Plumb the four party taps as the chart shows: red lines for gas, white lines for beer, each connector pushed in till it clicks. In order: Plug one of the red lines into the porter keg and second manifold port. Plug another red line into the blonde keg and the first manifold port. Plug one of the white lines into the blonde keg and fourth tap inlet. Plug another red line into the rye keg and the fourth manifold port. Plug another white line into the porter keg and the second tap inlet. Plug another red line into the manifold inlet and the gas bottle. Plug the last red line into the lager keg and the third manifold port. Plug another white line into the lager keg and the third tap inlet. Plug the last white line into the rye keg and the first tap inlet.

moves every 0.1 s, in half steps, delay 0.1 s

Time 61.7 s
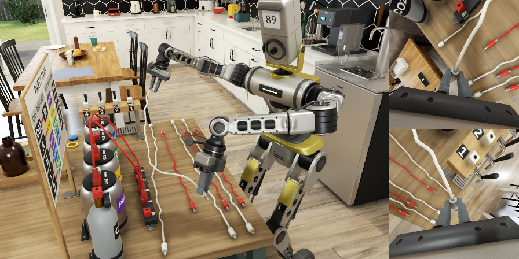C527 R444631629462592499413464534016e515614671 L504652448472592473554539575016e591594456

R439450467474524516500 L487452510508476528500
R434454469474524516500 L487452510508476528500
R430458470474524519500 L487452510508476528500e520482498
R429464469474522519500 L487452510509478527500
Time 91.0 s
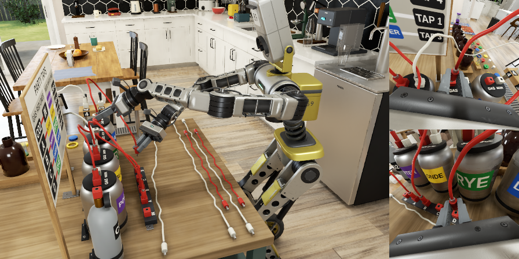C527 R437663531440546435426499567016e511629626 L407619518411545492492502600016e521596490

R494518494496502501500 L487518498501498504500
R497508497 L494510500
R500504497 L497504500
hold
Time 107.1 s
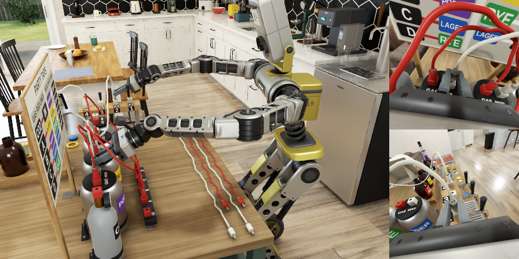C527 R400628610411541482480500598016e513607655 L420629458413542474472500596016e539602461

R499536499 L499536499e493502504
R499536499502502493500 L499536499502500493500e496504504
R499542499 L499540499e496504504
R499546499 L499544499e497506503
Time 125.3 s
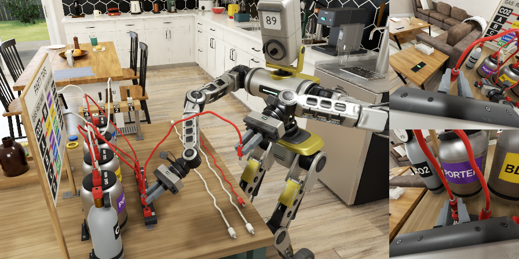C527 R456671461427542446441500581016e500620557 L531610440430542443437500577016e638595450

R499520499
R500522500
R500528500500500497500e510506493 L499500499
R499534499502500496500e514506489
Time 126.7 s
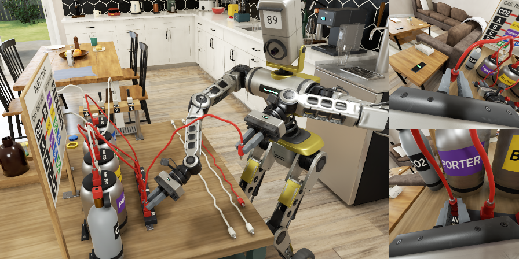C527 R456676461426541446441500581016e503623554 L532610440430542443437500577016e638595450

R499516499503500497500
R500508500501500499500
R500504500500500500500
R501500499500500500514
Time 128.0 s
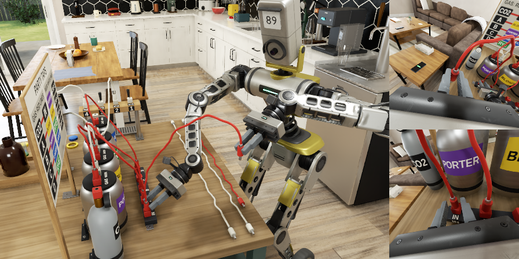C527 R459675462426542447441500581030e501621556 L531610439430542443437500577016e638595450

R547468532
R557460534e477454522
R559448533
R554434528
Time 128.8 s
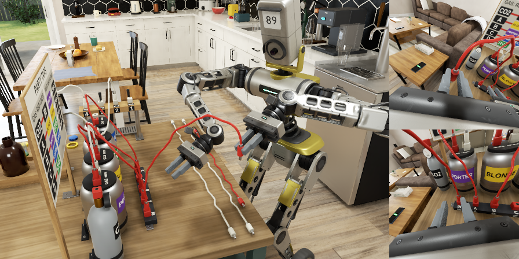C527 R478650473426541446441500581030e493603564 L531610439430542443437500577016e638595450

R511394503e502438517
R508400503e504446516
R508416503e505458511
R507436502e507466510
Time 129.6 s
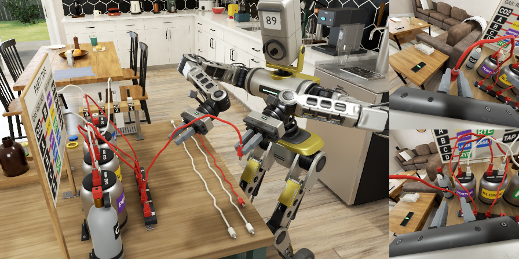C527 R482620474426542447441500581030e495584569 L531610439430542443437500577016e638595450

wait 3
B500500499
B500500492
B500500479
R499500501 L499500501 B500500464
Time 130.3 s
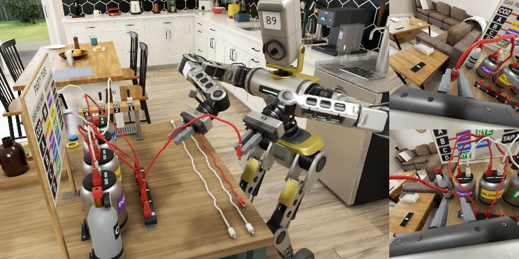C527 R481620475426542447442500581030e495584570 L530610440429542443437500578016e637595450

L497500503 B500500451
L497500503 B500500441
R500500503 B500500433
L499500501 B500500428
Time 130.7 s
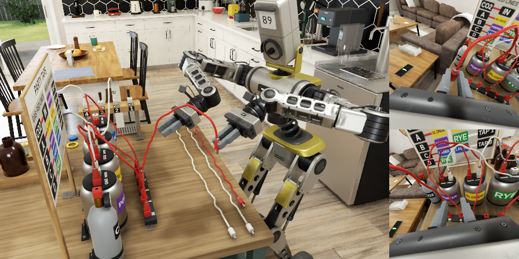C527 R468620492419542458454500589030e495584584 L512610451422542453448500586016e620595446

R499500501 B500500426
B500500428
B500500433
B500500442
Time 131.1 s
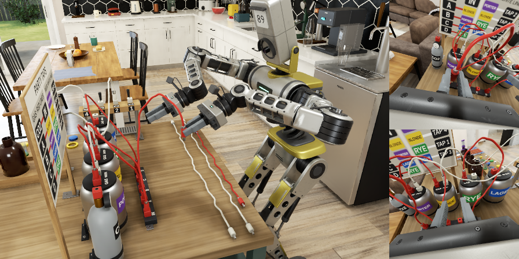C527 R454620522412542476474500596030e500584606 L488610473414542471468500595016e591595444

B500500453
B500500465
R501500499 L501500499 B500500479
R500500497 L502500496
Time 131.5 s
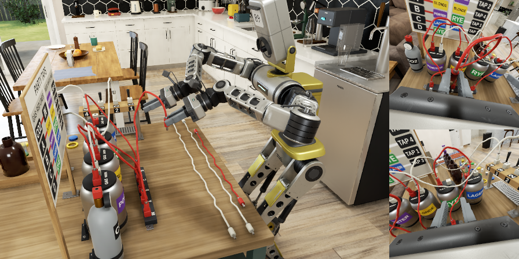C527 R448620544410542489488500599030e506584621 L474610490411542484482500598016e572595446

R502500496
hold
hold
hold
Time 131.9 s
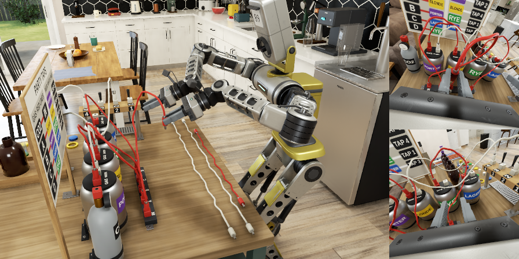C527 R448620546410542491489500599030e507584621 L473610491411542485484500599016e571595447

hold
L496492487500498500500
L489482471500496500500
L483470450500494500500
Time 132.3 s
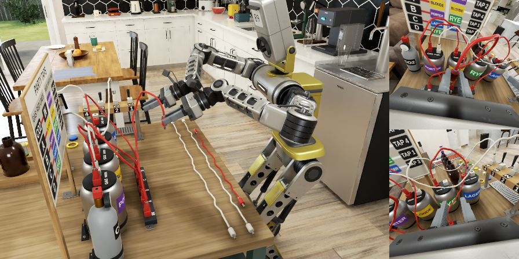C527 R448620546410542491490500599030e507584621 L473609489411542484483500598016e571595447

L476462432500490500500
L471458414500488500500
L467460404500486500500
L466470397500486503500e503496500
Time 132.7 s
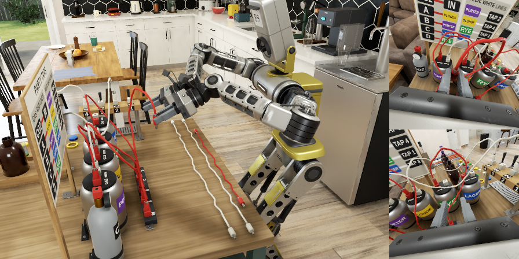C527 R448620546410542491490500599030e507584621 L467601474412543478475500597016e573594446

L464482396499486501500e499494501
L464492393500486500500
L463498394500486500500
L463504394499486501500
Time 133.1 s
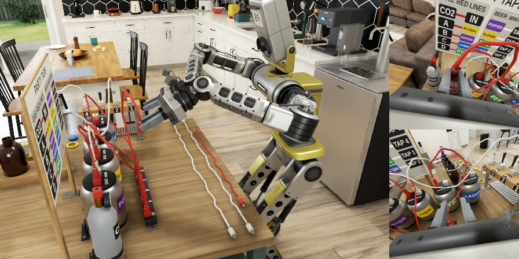C527 R448620546409541491490500599030e506584621 L459598451415543469466500594016e572594446

L460506397499486501500
L451516405500486500500
L444528418500486500500
L438540432499486501500
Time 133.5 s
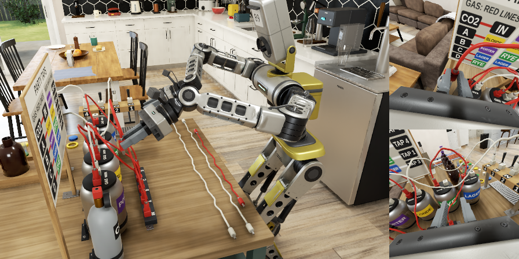C527 R448620546409541491490500599030e507584621 L449600430419543461456500590016e566594449

L438546446499488501500e434508538
L447546462499490501500e440506538
L457538475e447514534
L473528487500496500500e465512525
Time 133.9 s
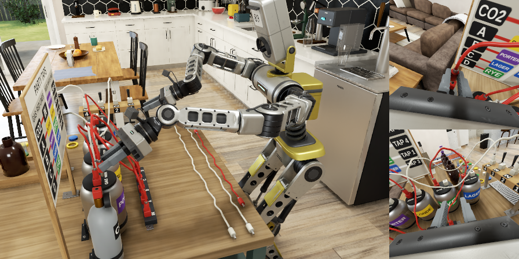C527 R448620546410542491490500599030e507584621 L438609419422542454449500586016e552596456

L485520495
L493510498
hold
hold
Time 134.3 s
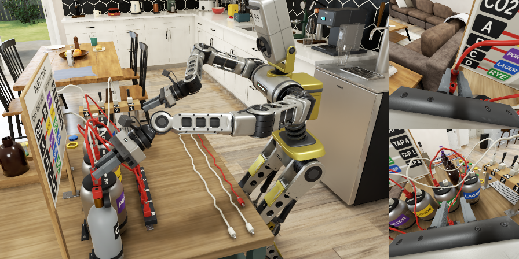C527 R448620546410542491490500599030e507584621 L434613417422542453448500586016e547598460

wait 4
L501500499
hold
hold
hold
L499504501
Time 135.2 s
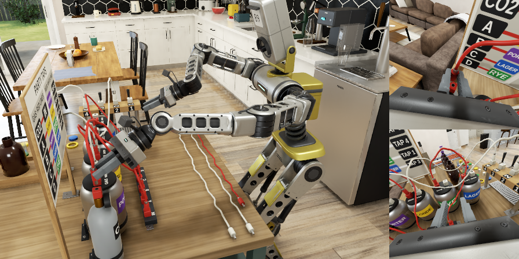C527 R448620546410542491490500599030e507584621 L435613417422542453448500586016e547598460

L497508503
L497512506499500501500
L496516507
L497520506
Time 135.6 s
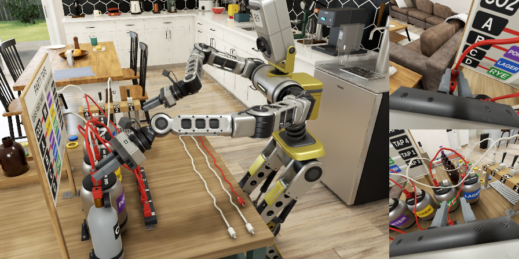C527 R448620546410542491490500599030e507584621 L434615418422542453448500586016e547598460

L497520506
L499520501
L500522500
L500524500
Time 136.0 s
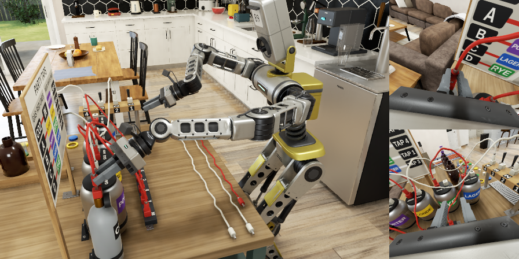C527 R448620546410542491490500599030e507584621 L433619419422541453448500586016e547600460

L501528499501500499500
L500534497503500494500
L500534497
L500540497
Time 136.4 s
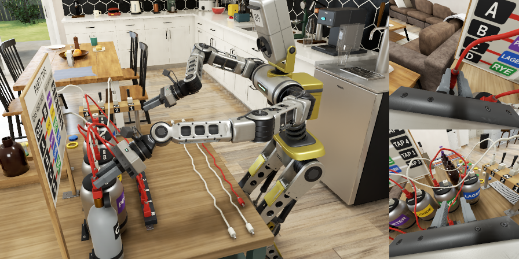C527 R448620546409541491490500599030e506584621 L433621419421540453449499586016e547601459

L500544497503498492500
L500542497
hold
L500538497
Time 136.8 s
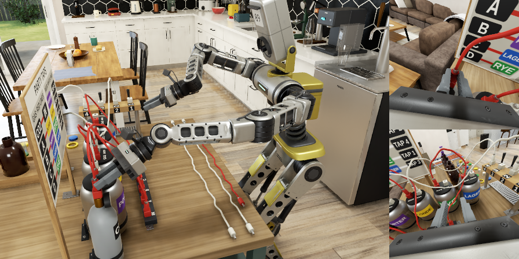C527 R448620546409541491490500599030e507584621 L433622419422540453448500586016e547602460

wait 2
L499532499504500493500
L499526499503500494500
L500516500502500496500
L500508500501500499500
L500504500
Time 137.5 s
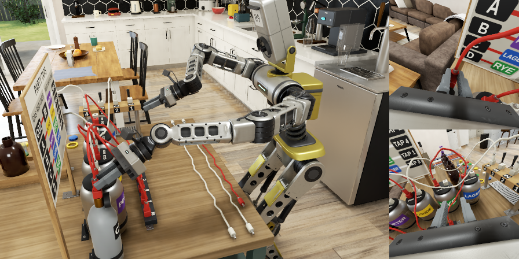C527 R448620546409541491490500599030e507584621 L433622419422540453448500586016e547602459

L499500501500500500514
hold
hold
hold
hold
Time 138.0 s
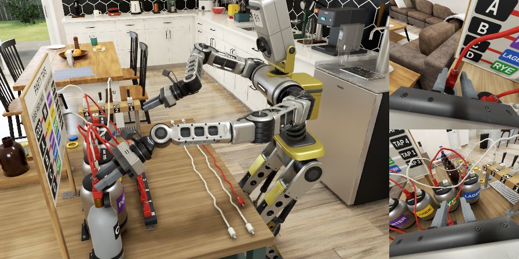C527 R448620546409542491490500599030e507584621 L433622419422540453448500586030e547602459

hold
R504504504503498497495 L508496503
R510510513507494496500 L517490509
R515516522512488492500 L529482516
R520522530514484489500 L538476525499502499495
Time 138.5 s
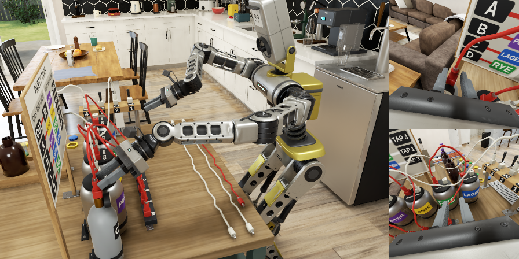C527 R449621548411544489487496599025e507584623 L436621420422540453448500586030e549601457

R526526536519482488500 L547472527497506494500
R529528539523482486500 L553468530496510487500
R527530540523480484500 L560464531493514481500
R529530542523480484500 L564464533492518477500
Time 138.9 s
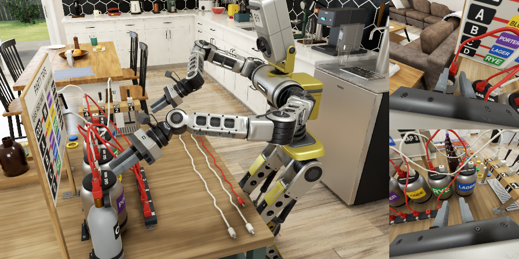C527 R455627555417554485473484595025e507583633 L446614426422544456453505588025e560599451

R529530542522480485500 L570472530491522473500e556480480
R529530542522480485500 L574480529491524470500e553482483
R529530542523480484500 L577490529491524470500e554492484
R529530542523482484500 L580496529489524471500
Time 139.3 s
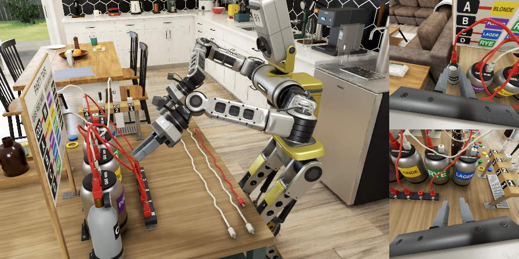C527 R461633564427566483456473586025e509582643 L462609433425556464469519593025e571595447

R529528542522480485500 L583500526488524470500
R530528543522480485500e515492533 L584500528489524469500
R529530545522480485500 L583502529491524470500
R530528543523480484500 L580508529491524470500
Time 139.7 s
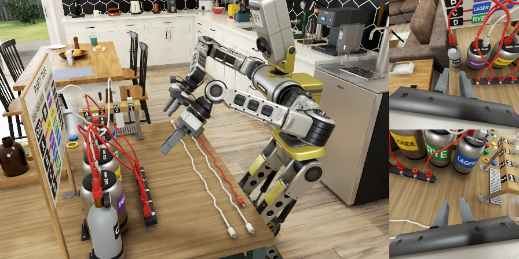C527 R467640574437576485441466573025e512581651 L480608439433568471491531595025e582596444

R530530543523480484500 L573520530489524469500
R529528545522482485500 L564532536489524469500
R529528545522482485500 L556548538491524470500
R529528545524480485500 L551558539491524470500
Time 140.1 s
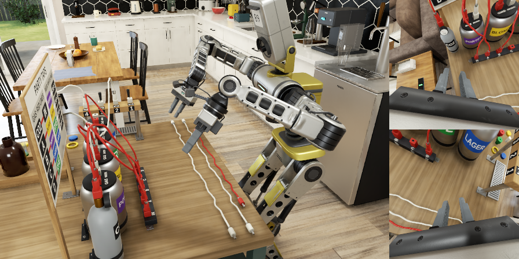C527 R474646583448585489427463558025e515582657 L495613445444579476515538591025e589598442

R529528545524480485500 L549564539489524471500
R530526546522480485500 L547564541489524471500
R530528546522480485500 L547564541489524469500
R530528546523480484500 L547564538489524469500
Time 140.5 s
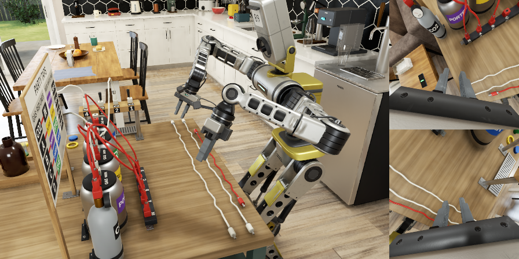C527 R480651593459591497416463539025e517583662 L505627454458588478539540583025e593601442

R529526545523480484500e508498512 L547564538489522471500
R529526547522482485500 L549564539491522473500
R529526547522482485500 L547562541489522471500
R529526547522480485500 L546562539491524470500e490494501
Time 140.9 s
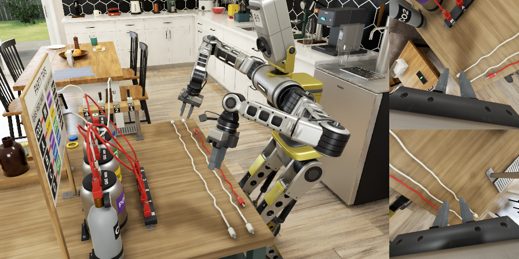C527 R487657603469595507407469520025e519583665 L516641462473593476560536572025e593603442

R529526545524480485500 L547562538491524470500
R529526545524480485500 L547560538489522471500
R529528545522480485500 L547564538489522471500
R524530543522480485500 L546562536489524471500
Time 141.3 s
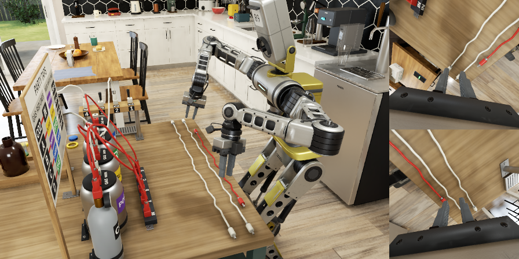C527 R493663612478596520403478501025e520584667 L526654470489595471578526557025e590602442

R523536539523480484500e490530501 L546562536489524471500
R520540533522480485500 L543562534489522471500
R516542532520482486500e486532494 L540564531491520473500
R515540527522482488500e483534491 L536562526492520474500
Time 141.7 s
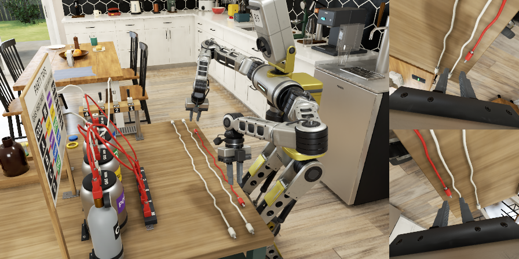C527 R498671621485594532402490484025e519590668 L535667478503593464591512541025e581602443

R512538522517486489500 L528556520493516479500
R508534514512490492500 L518546513495512486500
R505524509507494496500 L511532509497508491500
R501516504e497518503 L504520504
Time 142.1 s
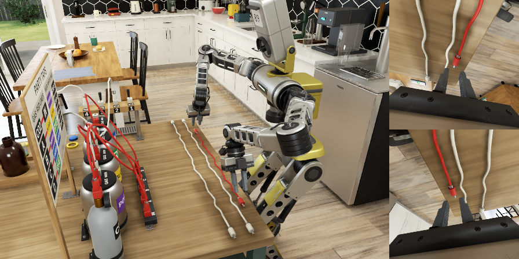C527 R500679625488590541404500474025e516595666 L541679482512590459595501530025e570605446

R501510501e501522510 L501510501
R500506500e501518507 L500504500
R500502500
hold
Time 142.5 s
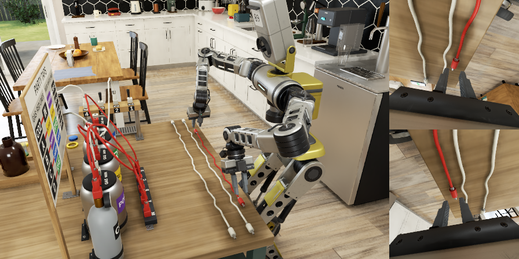C527 R500680625488590542404500473025e515599666 L541681482512590459596500529025e568606446

hold
hold
R500506500 L499506499
R499514501499500499500 L499514499
R499524501 L501522499499502499500
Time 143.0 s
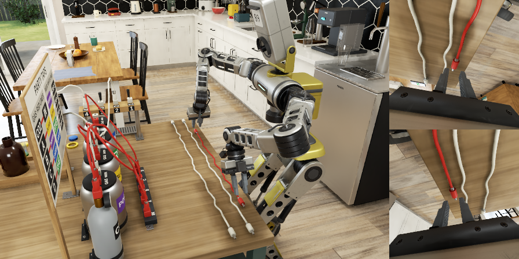C527 R500681625488590542404500473025e515600666 L541682482512590459596500529025e568606446

R499530501497498500500 L501528499
R499532501 L500530500
R499528501 L500530500
R500522500499500499500 L499522499500502500500e489504503
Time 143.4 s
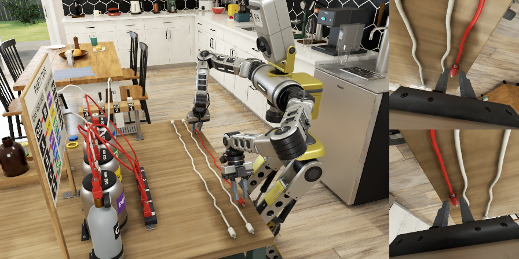C527 R500688626488591540404500472025e515603666 L541687482512590458596500528025e567608447

R500514500 L500516500e494500503
R500508500 L500508500e496498501
hold
hold
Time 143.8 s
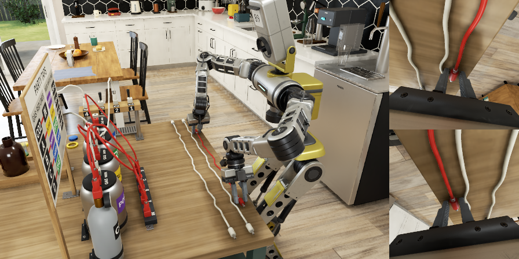C527 R500690625489591540404500472025e514604666 L541690482512590458596500528025e565609448

hold
R500502500500500500475 L500500500500500500475
hold
hold
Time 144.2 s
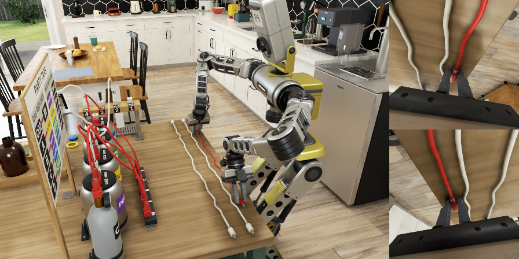C527 R500690625489591540404500472016e514604666 L541690482512590458596500528016e565609448

hold
hold
hold
R501492499 L499492501
R502480496 L498480504
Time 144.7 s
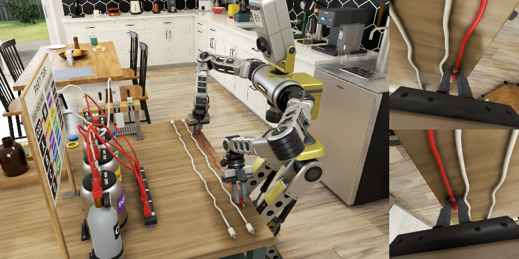C527 R500690625489591540404500472016e514604666 L541690482512590458596500528016e565609448

R499466493499502501500 L496466507501498501500
R497456489494506503500 L491456508503496506500
R496452484490510507500 L486450511507492510500
R493450479483514511500 L480448514510488516500
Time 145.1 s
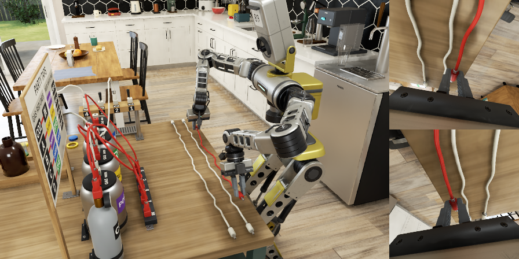C527 R500682624488592538403498475016e515602667 L540683483510591460595502530016e567606447

R491452476478518512500 L476448515512484519500
R488454476477520514500 L473450515514482523500
R488456476476522515500e521484522 L470452515515482524500
R488456476474522516500e522482520 L470452515516482526500
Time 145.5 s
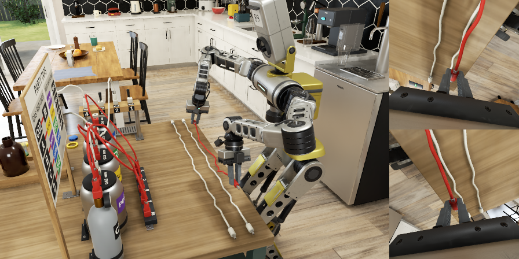C527 R497672619483595525402485490016e519598672 L534671486500595469590513542016e573603445

R486454474474522516500e521488519 L470450515516480526500
R486454474476522515500 L470450515515480524500
R485456476476522515500 L469450513515480524500
R485456476476522515500 L469450513515482524500
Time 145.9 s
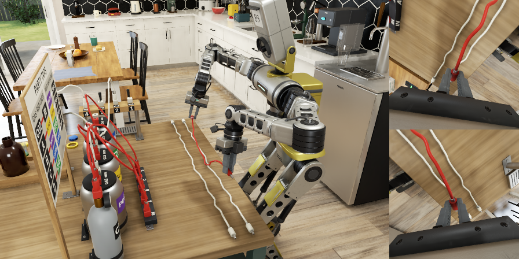C527 R495662613475596510404474510016e524595676 L528661489486597479580523556016e579601444

R485454476474522516500 L469450513516482526500
R485452476474522516500 L467450515516482526500
R486452477474522516500 L466450513515480524500
R485454476476522515500 L464452512515480524500
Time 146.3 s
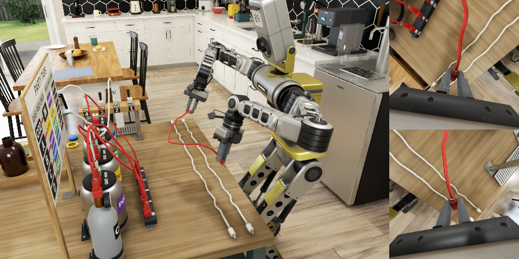C527 R491652608464593498411467531016e527594679 L521650492470595488566530569016e582600443

R481456477476522515500 L460456513516482526500
R476456481474522516500 L456458512516482526500e501488501
R472458485474522516500 L453462512515480524500
R468458486474522516500 L450464512515480524500
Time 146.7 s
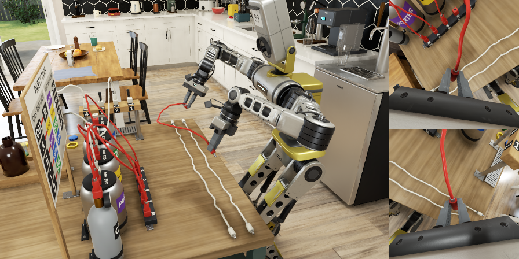C527 R487643603452587487422465552016e529593681 L512640495455589493549531582016e583599443

R462460486476522515500e504496504 L447464511516482526500
R459462489476522515500e504492502 L447464511516482526500
R461462491476522518500 L450464512516482526500
R461460491476522518500 L450464512514482526500
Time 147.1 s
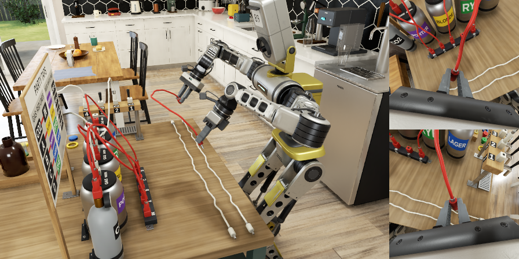C527 R479634601440578481437468570016e530592681 L501633498440580496531528591016e580597444

R461460491474520516500 L449462510514480526500
R461462493476520515500 L449462510516480526500
R461460493476522515500 L450462509516482526500
R461458491474522516500 L450464509515482524500e474486511
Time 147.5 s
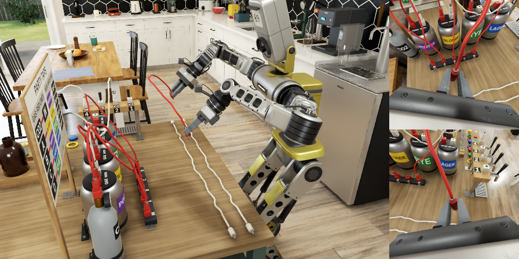C527 R470626599428566478452476584016e530593681 L490625500427568495512521597016e574595446

R462460492474522516500 L450464509515480524500
R462460495474522516500 L450462509515480527500
R462462495477522516500 L452462507515482527500
R463464493478522515500 L455464507514482523500
